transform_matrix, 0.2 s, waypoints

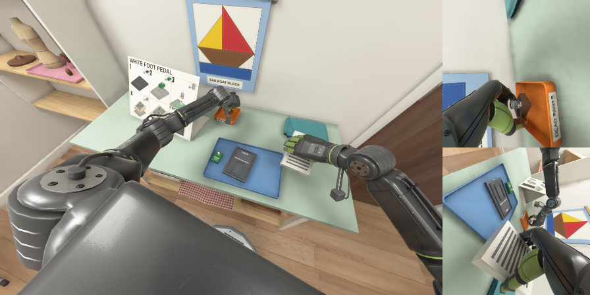R 505 -88 123, 59 -1 -81, -1 100 -1, 96, tips 15 -10 124, 21 102 124, 4 99 126, -13 99 123, -27 92 108. L 689 306 54, 35 53 -78, -76 64 9, 18, tips 18 -23 124, 15 -66 125, 6 -45 62, -10 -43 56, -22 -42 51. Base. Head 28 54. Camera 89 34 590, 52 27 -81, 46 -89 0
right matrix: -0.806 -0.009 0.592 0.505 -0.015 1.000 -0.006 -0.088 -0.592 -0.013 -0.806 0.123; gripper: 0.096; thumb: 0.015 -0.010 0.124; index: 0.021 0.102 0.124; middle: 0.004 0.099 0.126; ring: -0.013 0.099 0.123; little: -0.027 0.092 0.108
left matrix: -0.542 -0.765 0.349 0.689 -0.563 0.638 0.525 0.306 -0.625 0.088 -0.776 0.054; gripper: 0.018; thumb: 0.018 -0.023 0.124; index: 0.015 -0.066 0.125; middle: 0.006 -0.045 0.062; ring: -0.010 -0.043 0.056; little: -0.022 -0.042 0.051
base: 0.000 0.000 0.000
head: 0.482 0.943

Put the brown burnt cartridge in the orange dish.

right matrix: -0.809 -0.012 0.587 0.505 -0.014 1.000 0.001 -0.089 -0.587 -0.008 -0.809 0.123; gripper: 0.081; thumb: 0.014 0.030 0.127; index: 0.020 0.086 0.127; middle: 0.005 0.077 0.125; ring: -0.013 0.090 0.124; little: -0.027 0.094 0.107
left matrix: -0.541 -0.764 0.351 0.688 -0.557 0.639 0.531 0.305 -0.630 0.092 -0.771 0.028; gripper: 0.002; thumb: 0.017 -0.036 0.121; index: 0.016 -0.054 0.122; middle: 0.006 -0.045 0.063; ring: -0.011 -0.043 0.056
base: 0.000 0.000 0.001
head: 0.481 0.943
